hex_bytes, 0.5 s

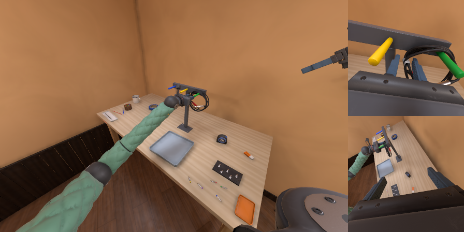R 569 100 522, -52 64 57, 78 9 62, 110. L 117 330 776, 64 13 76, 76 4 -65, 33. Camera 650, 0 54 84, 100 0 0

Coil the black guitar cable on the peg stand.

80380680D8018008000007FA7FA806801800800FFF
